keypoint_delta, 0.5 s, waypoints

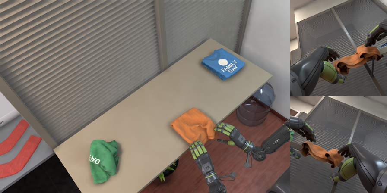R 242 1301 699, -83 33 45, -22 -94 27, 74, tips 15 2 124, 21 91 125, 4 91 125, -13 91 121, -28 93 108. L 132 1291 623, -30 32 90, 21 94 -27, 67, tips 15 -7 125, 21 -89 125, 4 -89 126, -13 -89 122, -27 -90 109. Base. Camera 1290, -9 79 60, 99 12 0

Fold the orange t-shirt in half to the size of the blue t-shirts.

R499500501499492502502507498t500506500i500494500m500495500r500495500l500495502 L500500500499496501501505498t500501500i500501500m500502500r500503500l500502501 B501500500
